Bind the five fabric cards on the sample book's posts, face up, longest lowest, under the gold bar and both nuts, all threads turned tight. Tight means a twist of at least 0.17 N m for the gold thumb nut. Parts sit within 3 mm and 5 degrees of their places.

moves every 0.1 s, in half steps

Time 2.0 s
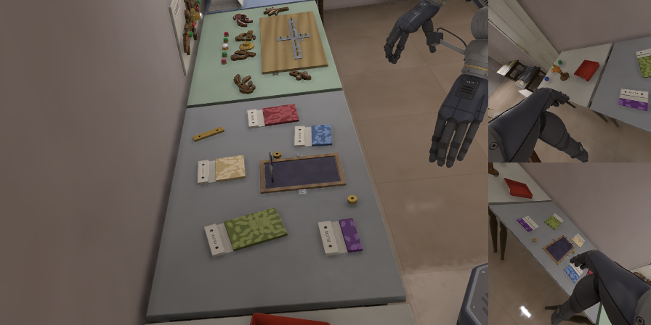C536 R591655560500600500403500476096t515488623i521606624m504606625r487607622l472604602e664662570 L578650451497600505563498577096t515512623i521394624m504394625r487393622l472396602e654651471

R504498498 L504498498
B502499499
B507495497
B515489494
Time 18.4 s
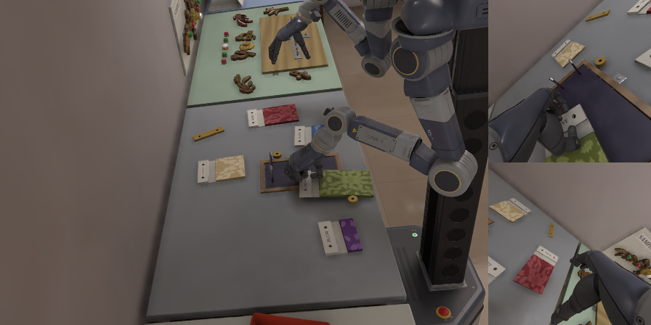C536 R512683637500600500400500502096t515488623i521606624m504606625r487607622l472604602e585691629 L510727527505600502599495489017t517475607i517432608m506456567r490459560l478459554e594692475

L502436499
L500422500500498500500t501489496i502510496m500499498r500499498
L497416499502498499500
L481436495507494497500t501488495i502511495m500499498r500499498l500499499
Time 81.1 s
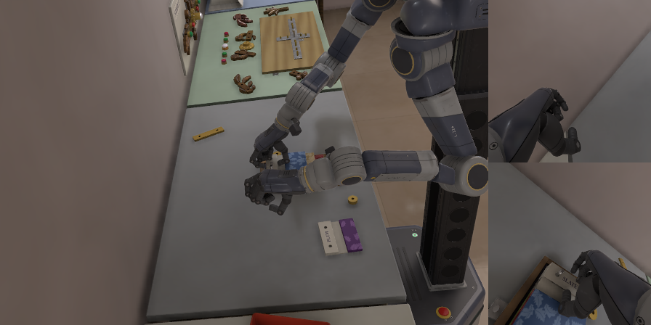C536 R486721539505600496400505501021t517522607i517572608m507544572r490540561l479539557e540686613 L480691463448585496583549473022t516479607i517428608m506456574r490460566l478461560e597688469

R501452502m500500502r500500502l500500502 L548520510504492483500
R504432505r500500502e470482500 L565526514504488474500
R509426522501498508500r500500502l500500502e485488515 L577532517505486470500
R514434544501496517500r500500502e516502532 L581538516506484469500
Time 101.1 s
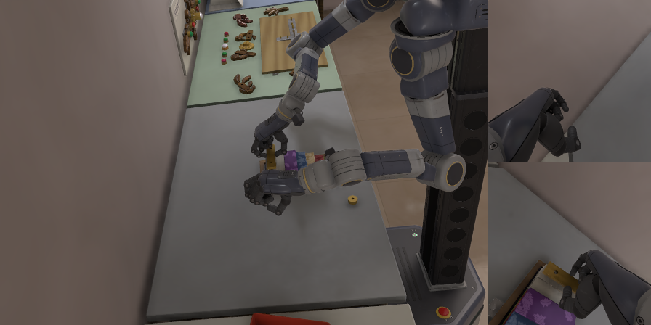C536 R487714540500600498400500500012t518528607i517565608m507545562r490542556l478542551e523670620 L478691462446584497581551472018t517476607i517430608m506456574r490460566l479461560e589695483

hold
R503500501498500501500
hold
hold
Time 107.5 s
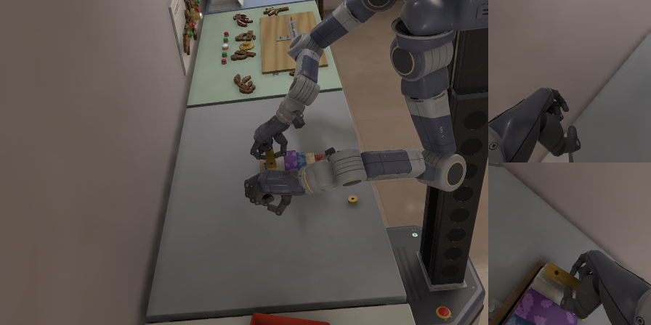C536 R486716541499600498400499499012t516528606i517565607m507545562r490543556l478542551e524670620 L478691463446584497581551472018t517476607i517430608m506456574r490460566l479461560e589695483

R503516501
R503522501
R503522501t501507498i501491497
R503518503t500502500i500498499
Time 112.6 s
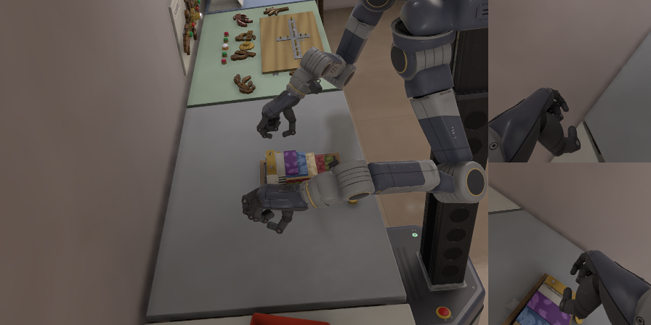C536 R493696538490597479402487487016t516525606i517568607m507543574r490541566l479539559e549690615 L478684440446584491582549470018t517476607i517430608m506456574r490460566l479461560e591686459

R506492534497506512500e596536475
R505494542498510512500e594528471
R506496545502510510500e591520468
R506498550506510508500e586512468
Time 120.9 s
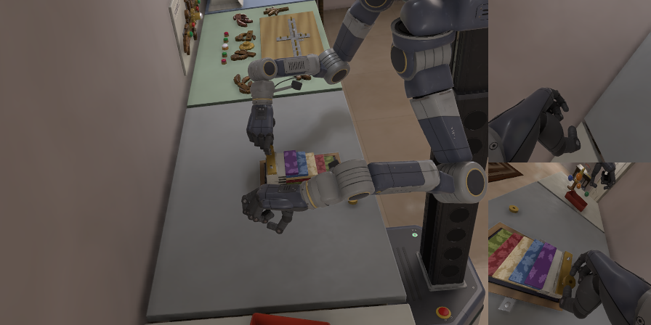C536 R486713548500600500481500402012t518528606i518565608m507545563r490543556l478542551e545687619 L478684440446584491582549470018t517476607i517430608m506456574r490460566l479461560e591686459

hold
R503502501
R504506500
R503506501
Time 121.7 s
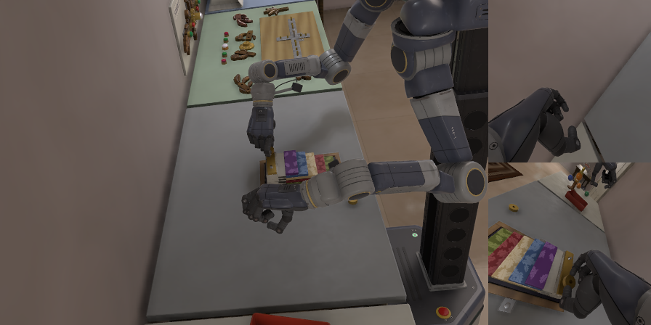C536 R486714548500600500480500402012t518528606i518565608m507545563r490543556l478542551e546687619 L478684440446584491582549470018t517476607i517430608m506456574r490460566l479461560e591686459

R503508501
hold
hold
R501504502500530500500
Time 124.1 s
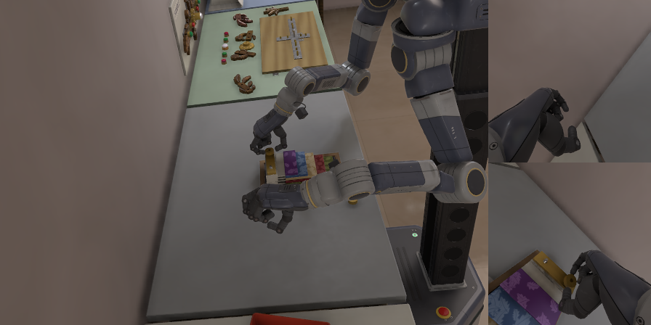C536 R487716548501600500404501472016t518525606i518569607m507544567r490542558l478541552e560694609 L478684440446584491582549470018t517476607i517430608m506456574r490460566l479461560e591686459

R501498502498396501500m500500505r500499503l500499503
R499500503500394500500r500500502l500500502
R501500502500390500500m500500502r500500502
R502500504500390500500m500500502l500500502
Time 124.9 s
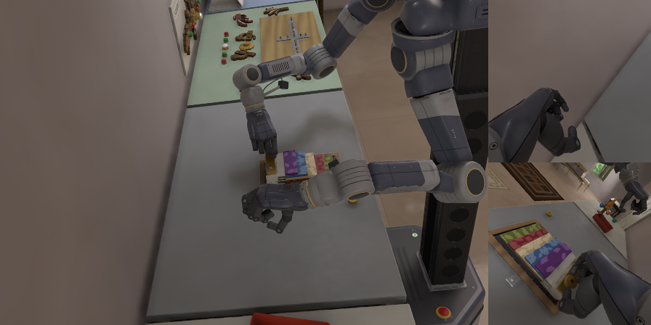C536 R486716548500600501524501403016t518525606i517569607m507544574r490541565l478540558e532679619 L478684440446584491582549470018t517476607i517430608m506456574r490460566l479461560e591686459

R501496502500392500500
R503498501500402500500l501499500e427432446
R503498501500416500500r500499501
R501498502498448501500
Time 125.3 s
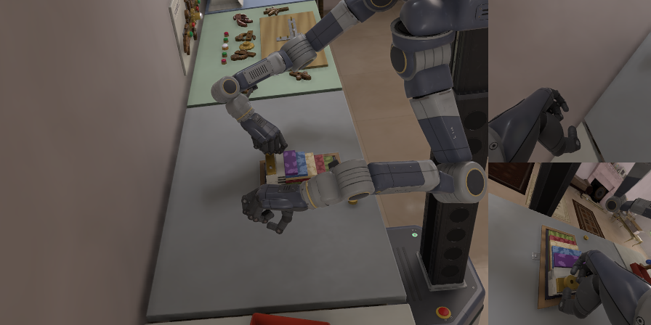C536 R486715548500600500588500453016t518525606i517569607m507544574r490541566l479539559e517665608 L478684440446584491582549470018t517476607i517430608m506456574r490460566l479461560e591686460

R503498501498480501500
R503498503500496500500
hold
R501500502t500502500i500498500
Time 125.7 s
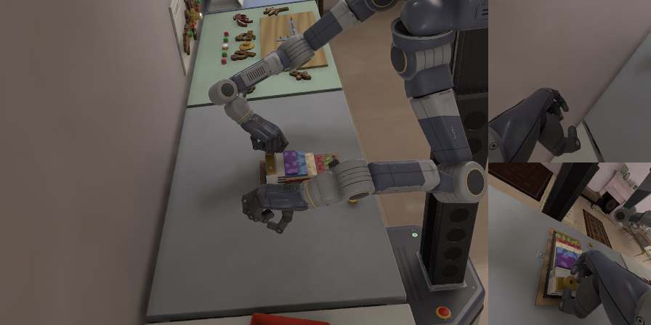C536 R486715548500600500592500462016t518525606i517569607m507544574r490540566l479539559e515664606 L478684440446584491582549470018t517476607i517430608m506456574r490460566l479461560e591686460

R501502502t500505500i501495500
R501502502500498500500
Rt500502500i501495500
Rt500499500i500499500
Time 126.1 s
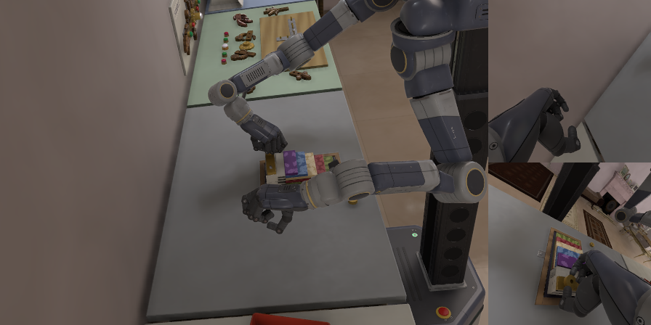C536 R486716548500600500593500462012t518528606i518565608m507544574r490540566l479539559e515664606 L478684440446584491582549470018t517476607i517430608m506456574r490460566l479461560e591686460

R503500501501502502500t500502499i500497498m500500498r500501498l500501499
R503500501501504502500t500506498i501494497m500500497r500500497l501500497
R502500504500528500500m500500497r500500497l501500497
R502500504500558500500t500508497i501492497m500500497r500500497l501500497
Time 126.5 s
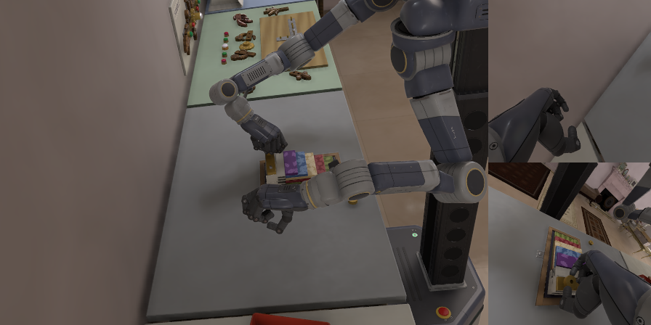C536 R486716548500600500589500454012t517528606i518565608m507544571r490540564l479539557e516665608 L478684440446584491582549470018t517476607i517430608m506456574r490460566l479461560e591686460

R503500503500584500500t501507498i501493498m500500497r500500497
R503502503500602500500t501508497i501492497m500500497r500500497l500500498e571560559
R503502503498608501500m500500497r500500497l500500498
R503502501498610501500m500500497l500500498
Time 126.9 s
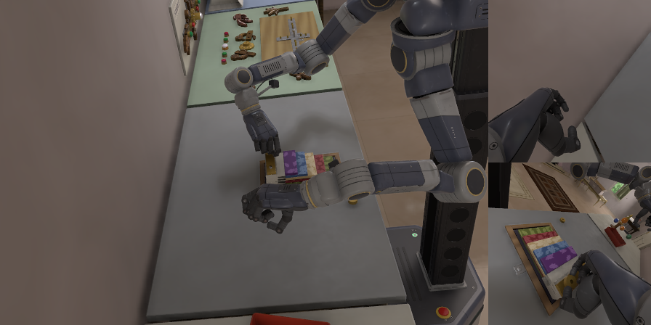C536 R486716548500600500538500407012t517528606i517565608m507544567r491540560l479539554e531678619 L478684440446584491582549470018t517476607i517430608m506456574r490460566l479461560e591686460

R503502501500612500500m500500497r500501497l500501498
R503502501500610500500
R503502501500610500500m500501498l500501499
R503502501500610500500m500501498r499501499l500501499
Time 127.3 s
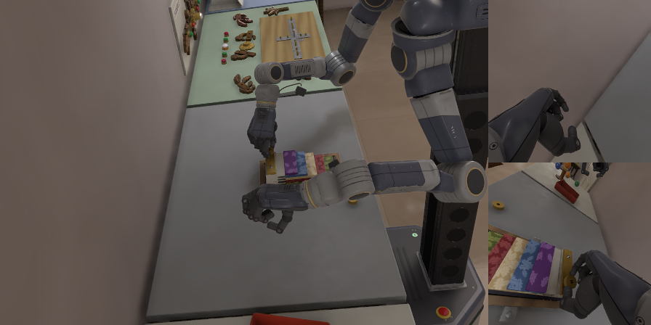C536 R486716548500600500457500410012t517528606i517565608m507544564r491541558l479540552e552690618 L478684440446584491582549470018t517476607i517430608m506456574r490460566l479461560e591686460

R503502501500610500500
R503502501500608500500
R503502501500606500500r500501499l500501499
R503502501502604499500e466496477
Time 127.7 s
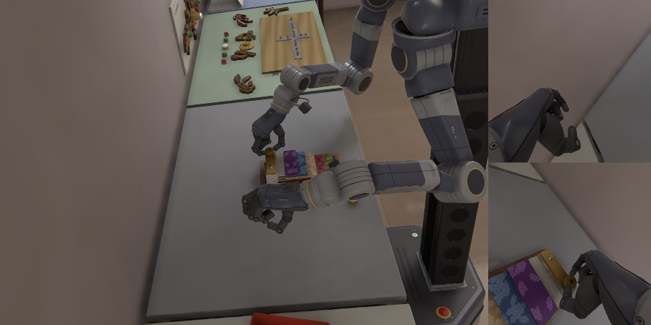C536 R486716548501600499405500469012t517528606i517565608m507545563r490542557l478541551e561694610 L478684440446584491582549470018t517476607i517430608m506456574r490460566l479461560e591686460

R503502501502606499500
R503502501503608501500
R503502501503602501500
R503502501500590500500r500501499
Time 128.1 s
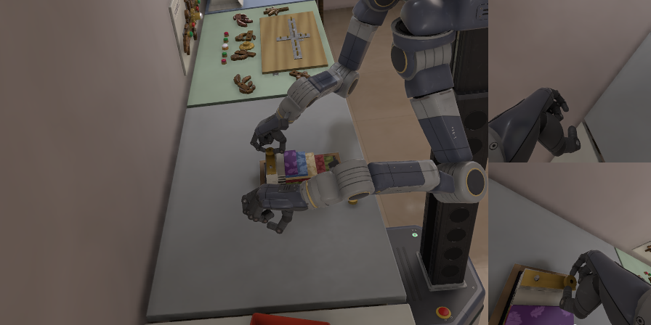C536 R486716548500600500411500545012t517528606i517565608m507545563r490542556l478542551e547691601 L478684440446584491582549470018t517476607i517430608m506456574r490460566l479461560e591686459

R503500501500562500500t501504499i501496499r500501500
R503500501502528499500t500499500i500499500r500499500
R503500501502486499500t500498500i500502500r500499500
R503500501500448500500t500497501i500503500e523512538
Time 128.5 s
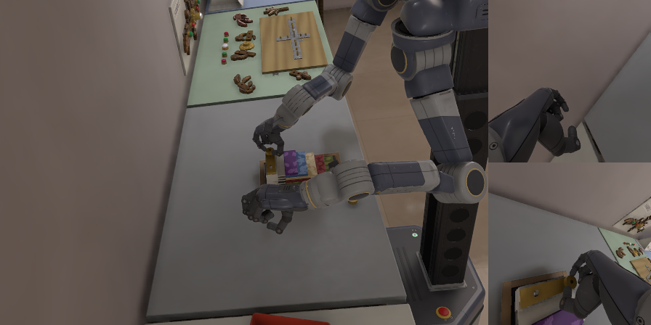C536 R486716548500600500423500564013t517527606i517566608m507545563r490542556l478542551e544689596 L478684440446584491582549470018t517476607i517430608m506456574r490460566l479461560e591686460

R503500503499418498500t500497500i500503500
R503500503500400500500t500499500m500500501r500500501l500500501
R503498501500394500500m500499505r500499504l500499501
R503498501500394500500m500500506r500499503l501498505
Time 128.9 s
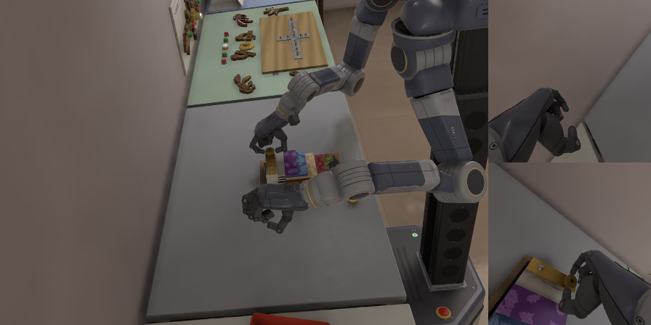C536 R487716548501600500400501500017t517525607i517569608m507544564r490541557l478542551e556693607 L478684440446584491582549470018t517476607i517430608m506456574r490460566l479461560e591686460

R501498502498394501500m500500506r500499506l501497505e535506531
R501498502498394501500m500500506l501499505
R499498503499394503500m500499505l500500504
R501500502498392501500r500500502
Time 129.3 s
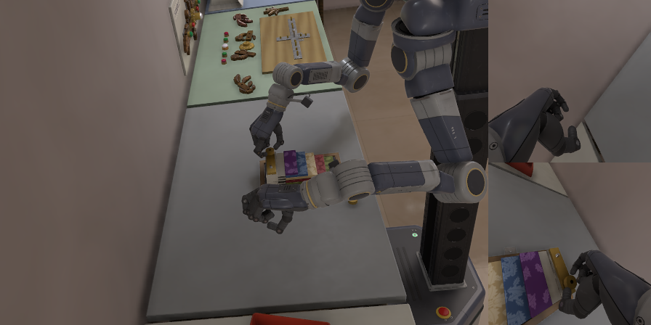C536 R486716548500600501430500428016t517525607i517569608m507544572r490540563l479539557e558693614 L478684440446584491582549470018t517476607i517430608m506456574r490460566l479461560e591686459

R501500502499390498500r500500502l500500502
R502500504499390498500r500500502
R502498504500390500500r500500502
R503498501500390500500
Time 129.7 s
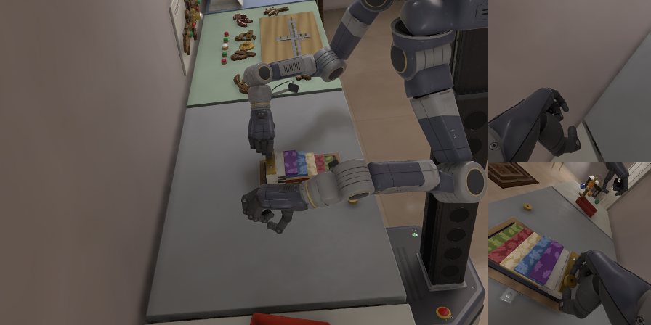C536 R486716549499600501505501400016t517525607i517569608m507543574r490540565l479539559e539683621 L478684440446584491582549470018t517476607i517430608m506456574r490460566l479461560e591686459

R502496499499390498500
R501496502499390498500
R501496502500396500500
R502498499500408500500e438438441
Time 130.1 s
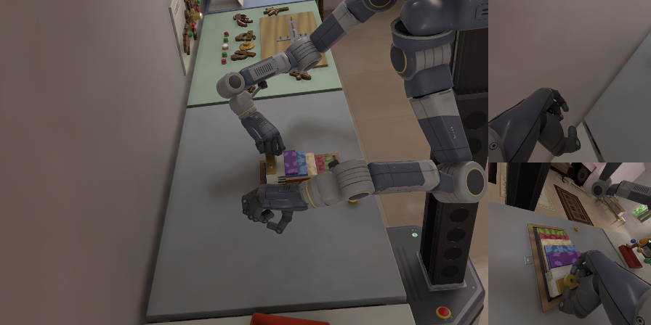C536 R486716548500600500576500435016t517525607i517569608m507543574r490540566l479539559e520669612 L478684440446584491582549470018t517476607i517430608m506456574r490460566l479461560e591686460

R503498501500434500500
R501498502500468500500
hold
hold
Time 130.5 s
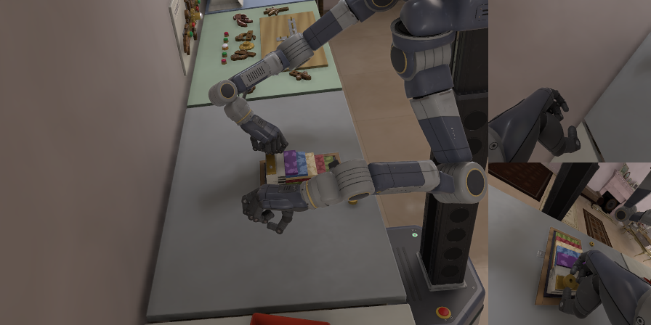C536 R486716548500600500592500462016t517525607i517569608m507543574r490540566l479539559e515663606 L478684440446584491582549470018t517476607i517430608m506456574r490460566l479461560e591686460

hold
R503500503t500505500i500495500
R504500505498498501500
Ri500495500
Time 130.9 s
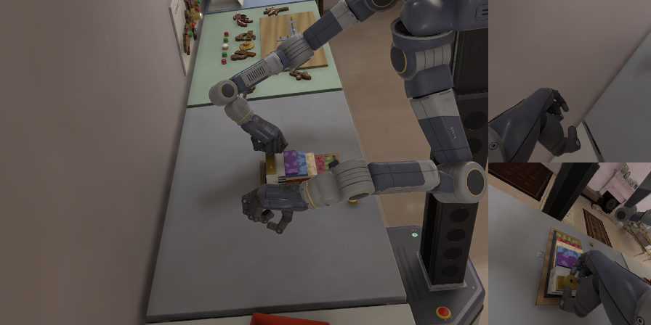C536 R486716548500600500592500462012t517528607i517566608m507543574r490540566l479539559e515663607 L478684440446584491582549470018t517476607i517430608m506456574r490460566l479461560e591686460

R502500504500500500500t500500499i500498499
Rt500503498i501495497m500500499r500500498l500500499
R502498504500508500500t501506497i502493496m500500497r500500497l501500497
R502498504500534500500
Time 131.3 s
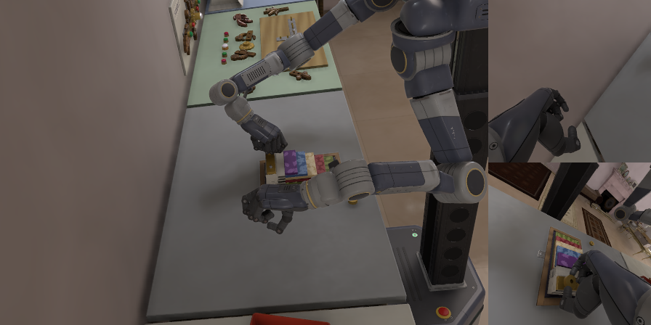C536 R486716549500600500590500457011t517528606i518565608m507543572r490540564l479539557e515664607 L478684440446584491582549470018t517476607i517430608m506456574r490460566l479461560e591686460

R503498501500564500500t501508497i501492497m500500497r500500497
R503500503500588500500m500500497r500500497l500500498
R503500503500602500500m500500497l500500498e573560558
R503500503500608500500m500500497r500500497l500500498
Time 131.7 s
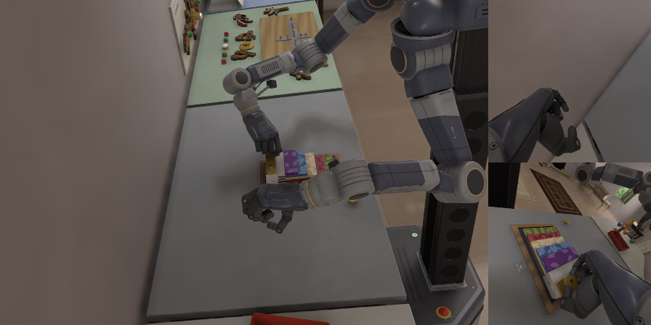C536 R486716549500600501543500410011t517528606i517565608m507543568r490540561l479539555e527675618 L478684440446584491582549470018t517476607i517430608m506456574r490460566l479461560e591686460

R503500501500610500500m500500497l500501498
R503500501500610500500m500500497r500501497l500501498
R503500501498610501500
R503500501501610502500m500501498l500501498
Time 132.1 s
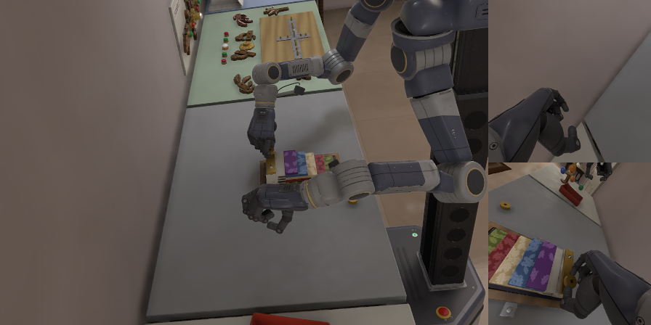C536 R486716549500600500462500408011t517528606i517565608m507544565r491541558l479541553e548688620 L478684440446584491582549470018t517476607i517430608m506456574r490460566l479461560e591686460

R503500501501610502500m500501498r499501498
R503500501500608500500
R503500501500606500500
R503500501502604499500m500501499r500502499
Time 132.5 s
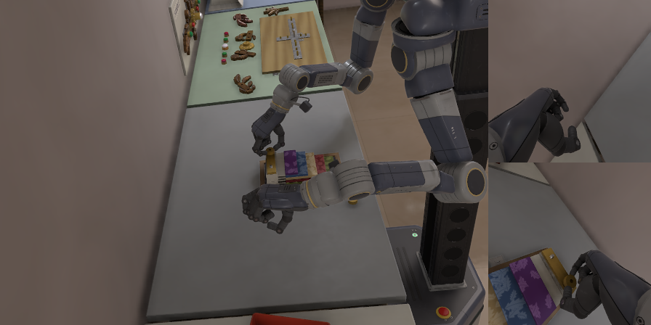C536 R487716549501600499407500464012t517528606i517565608m507545563r490542556l478541551e562694611 L478684440446584491582549470018t517476607i517430608m506456574r490460566l479461560e591686459

R503500501503604501500e458492479
R503500501503606501500
R501500502500608500500
R500500500500600500500
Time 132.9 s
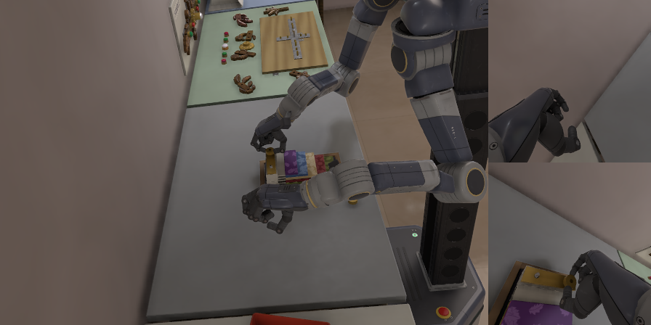C536 R486716549500600499409500541012t517528606i517565608m507545562r490543556l478541551e550692604 L478684440446584491582549470018t517476607i517430608m506456574r490460566l479461560e591686460

R500500500501584502500t501506497i501493497
R503498501500554500500t501503499i501497499
Rt500499500i500501500
R501498502500478500500t500498500i500502500
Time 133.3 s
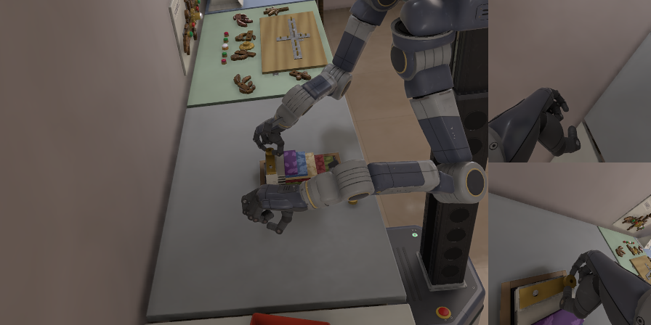C536 R486716549500600500425500567013t517528607i518566608m507545562r490543556l478541551e543688596 L478684440446584491582549470018t517476607i517430608m506456574r490460566l479461560e591686460

R501498502500440500500t499496500i499503500
R503500503500414500500t500497500e548522558
R503500503500398500500
R503498501500392500500m500499504r500498504l500499502
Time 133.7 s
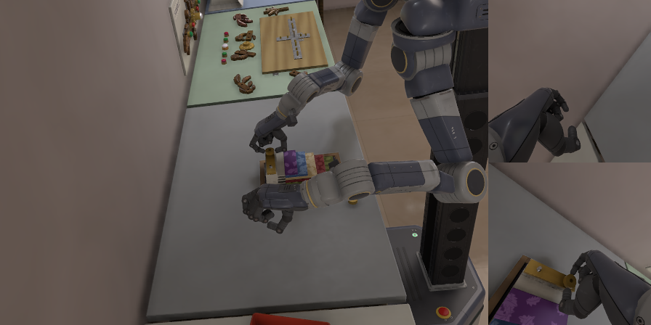C536 R486716549501600500400501506018t517524606i517569608m507545562r490543556l478541551e553693607 L478684440446584491582549470018t517476607i517430608m506456574r490460566l479461560e591686460

R502498499500394500500t500501500m500499506l500498505
R503498501498396501500r500498507
R501498502498394501500m500500506e501494534
R501500502499392503500m500500505l501500502
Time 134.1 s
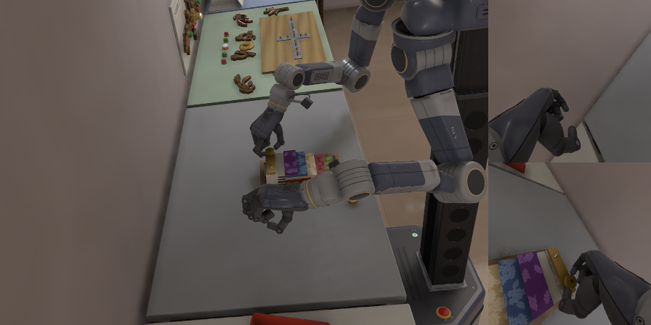C536 R486716549500600501426500433016t517525606i517569608m507544570r490541563l478539556e560694613 L478684440446584491582549470018t517476607i517430608m506456574r490460566l479461560e591686459

R502500504500392500500m500499505r500500502
R501500502499390498500r500500502l501500502
R501500502499390498500r500500502l500500502
R503498501499390498500
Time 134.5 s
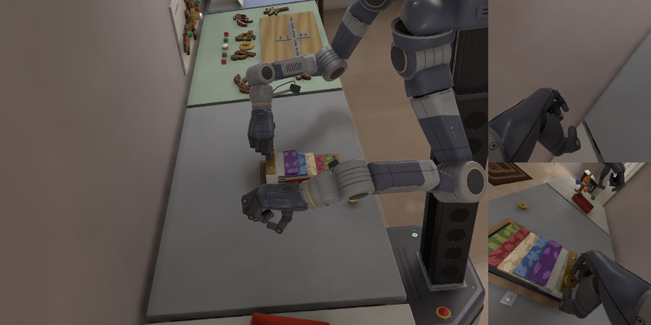C536 R486716549500600501499501400016t517525606i517569608m507543574r490541565l479539559e543685622 L478684440446584491582549470018t517476607i517430608m506456574r490460566l479461560e591686460

R503496501499388498500l500500501
R503496501498388501500
R503498501498390501500
R503498501500400500500
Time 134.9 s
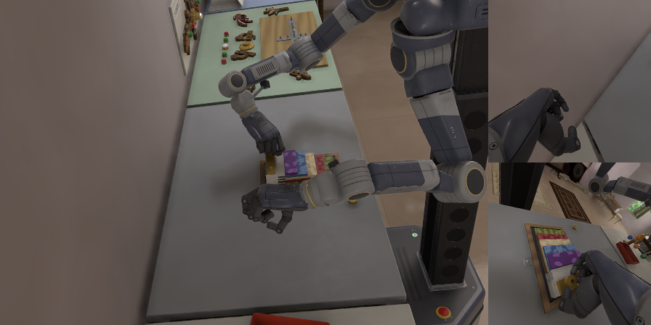C536 R487716549500600500573500432016t517525606i517569608m507543574r490541566l479539559e523671616 L478684440446584491582549470018t517476607i517430608m506456574r490460566l479461560e591686460

R500498500500414500500e441440443
R501498502500440500500
R501498502500474500500
hold
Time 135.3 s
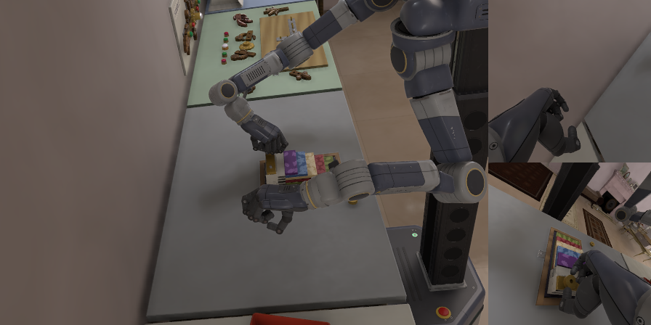C536 R486716549500600500592500461016t517525606i517569608m507543574r490541566l479539559e515663607 L478684440446584491582549470018t517476607i517430608m506456574r490460566l479461560e591686460

hold
Rt500501500i500499500
R503498503500500500500t501505500i501494500
R503500503500498500500
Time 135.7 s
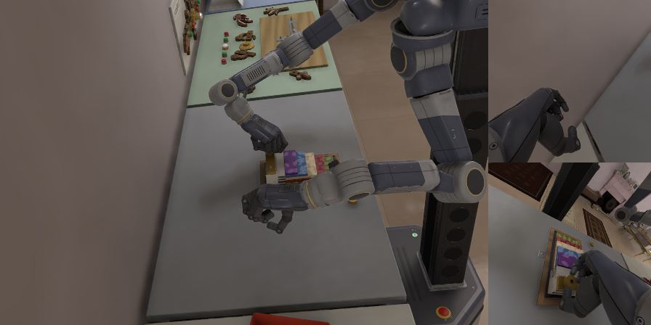C536 R486716549500600500592500462012t517527607i517566608m507543574r490541566l479539559e515663607 L478684440446584491582549470018t517476607i517430608m506456574r490460566l479461560e591686460

R502500504t500502500i501494500
Ri500498498
R501500502500502500500t500503498i501495497m500500498r500500498l500500499
R501500502500508500500t500507497i501493496m500500497r500500497l501500497
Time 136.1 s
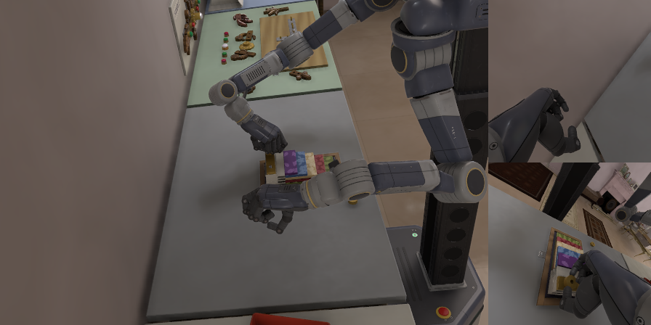C536 R486716549500600500592500462012t517527607i517565608m507543573r490541565l478539559e515663607 L478684440446584491582549470018t517476607i517430608m506456574r490460566l479461560e591686460

R501500502498534501500m500500497
R503500501498564501500t501508497i502491496m500500497r500500497l501501497
R503500503500588500500m500500497r500500497
R503500503500602500500m500500497l500500498e571560559
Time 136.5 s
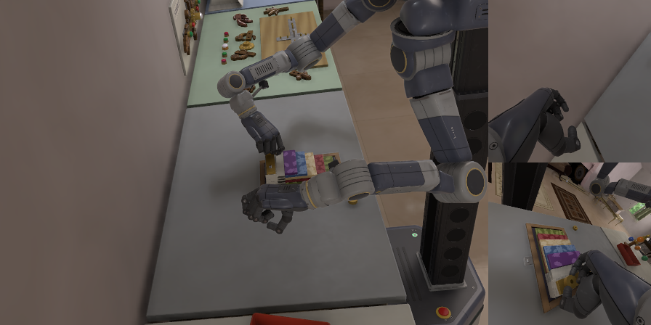C536 R486716549500600500560500420011t517528606i518565608m507543569r490541561l479540555e522670616 L478684440446584491582549470018t517476607i517430608m506456574r490460566l479461560e591686460

R503500503500608500500m500500497r500500497l500500498
R503500503500610500500
R503500503500610500500i501491496m500500497r500501497l500501498
R503500503500610500500
